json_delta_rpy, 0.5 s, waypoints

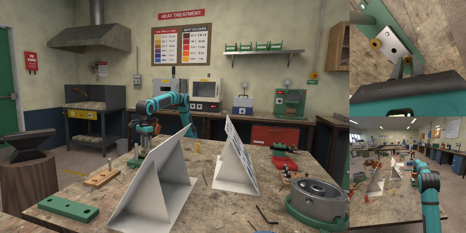R 934 154 74, 0 0 -100, -17 -99 0, 24. Base. Camera 1774 944 445, -81 -56 -17, -57 82 2

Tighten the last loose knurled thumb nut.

{"arm": {"position": {"x": 0.1, "y": -0.7, "z": -0.2}, "rotation": {"roll": 0.1, "pitch": 0.1, "yaw": -69.9}, "grip": 0.00}}
